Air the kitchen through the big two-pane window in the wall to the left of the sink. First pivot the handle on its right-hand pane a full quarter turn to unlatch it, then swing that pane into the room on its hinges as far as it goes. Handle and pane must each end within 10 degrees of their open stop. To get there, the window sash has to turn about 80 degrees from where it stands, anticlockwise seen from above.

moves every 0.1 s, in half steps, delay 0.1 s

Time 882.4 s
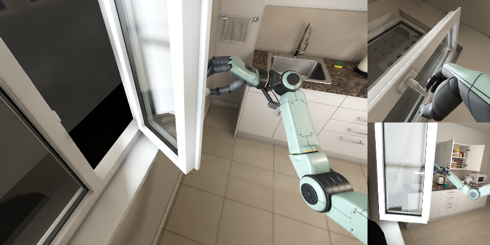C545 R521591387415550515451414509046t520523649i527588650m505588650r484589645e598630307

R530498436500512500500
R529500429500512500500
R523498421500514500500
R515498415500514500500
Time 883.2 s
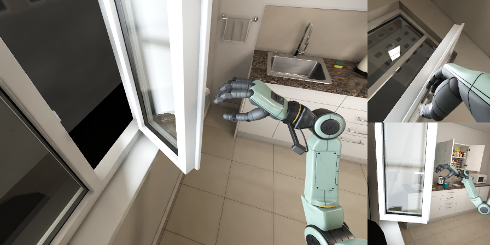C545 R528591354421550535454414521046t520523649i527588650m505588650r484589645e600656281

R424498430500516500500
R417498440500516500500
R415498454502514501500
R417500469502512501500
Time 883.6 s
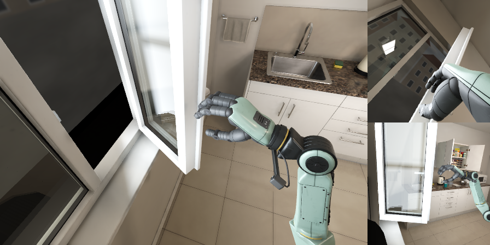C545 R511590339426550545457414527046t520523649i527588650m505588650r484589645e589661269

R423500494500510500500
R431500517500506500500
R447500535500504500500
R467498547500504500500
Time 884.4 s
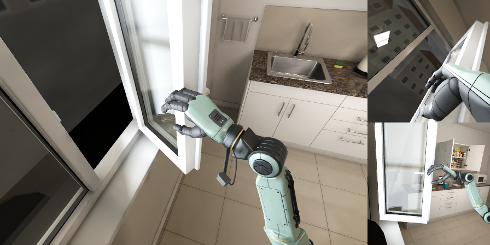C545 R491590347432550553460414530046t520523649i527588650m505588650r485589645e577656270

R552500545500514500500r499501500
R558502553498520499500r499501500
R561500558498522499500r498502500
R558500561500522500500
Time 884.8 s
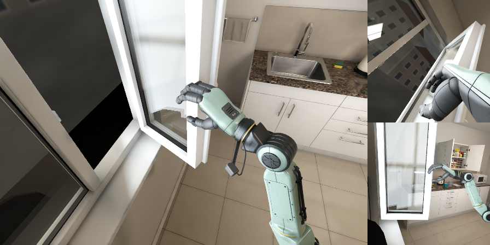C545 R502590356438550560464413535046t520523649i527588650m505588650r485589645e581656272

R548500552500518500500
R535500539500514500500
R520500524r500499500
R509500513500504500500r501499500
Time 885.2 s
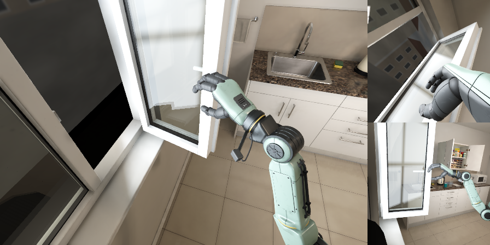C545 R514590368446550568469413539046t520523649i527588650m505588650r483590645e583656275

R508500508
hold
R506502508
Rr498501501
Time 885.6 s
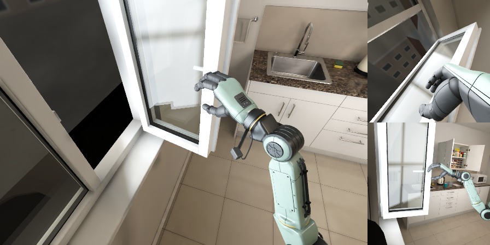C545 R514590369448550569469413539046t520523649i527588650m505588650r485588645e583656275

R505502505r497502501
R505502497498500501500
R504502485
R505500460r497501500
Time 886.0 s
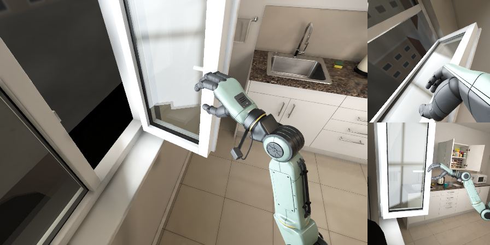C545 R514590368448550569469413539046t520523649i527588650m505588650r484589646e583656275

R506500433r499500500
R509498413r501500500
R513498406r502499500
R516500417
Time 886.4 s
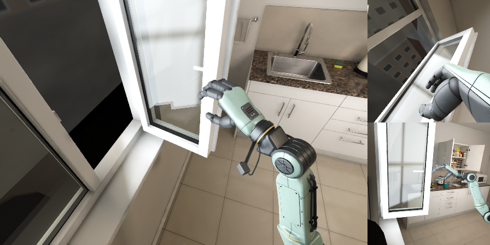C545 R516590356447550569470413540046t520523649i527588650m505588650r482590646e584660268

R516502432
R513502452
R510500470
R505500483
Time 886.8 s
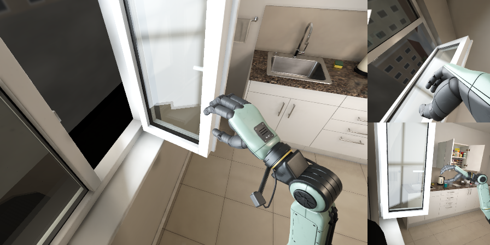C545 R520590340447550569470413540046t520523649i527588650m505588650r484589646e586664260

R500500494
hold
hold
hold
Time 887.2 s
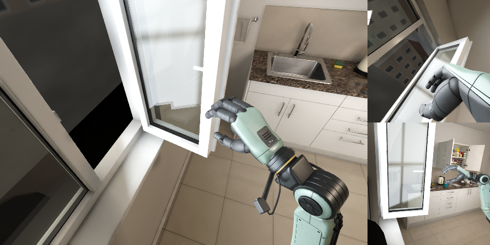C545 R520590338447550569469413540046t520523649i527588650m505588650r484589646e586664259

hold
hold
hold
hold
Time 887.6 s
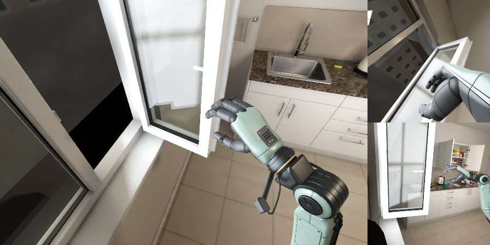C545 R520590338447550569469414540046t520523649i527588650m505588650r484589646e586664259

hold
hold
hold
hold
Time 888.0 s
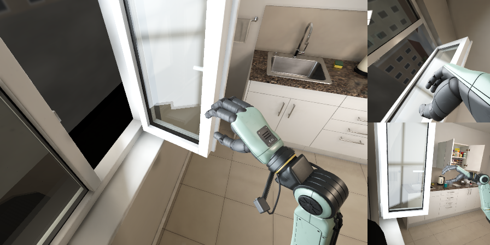C545 R520590338447550569469414540046t520523649i527588650m505588650r484589646e586664259

done
